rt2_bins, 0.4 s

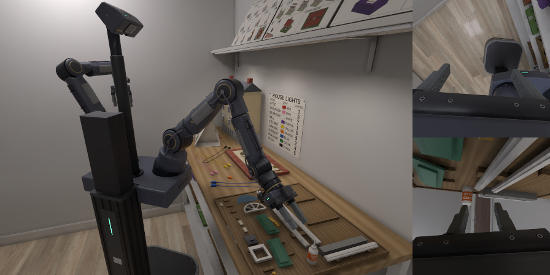R -137 -733 960, -52 -65 -56, 82 -56 -10, 46. L 321 310 1231, 0 0 -100, 0 -100 0, 110. Base. Camera -807 -672 1471, 89 34 -32, 34 -94 -3

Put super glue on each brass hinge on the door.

0 84 111 131 97 129 97 149 128 128 128 128 128 128 0 128 128 128
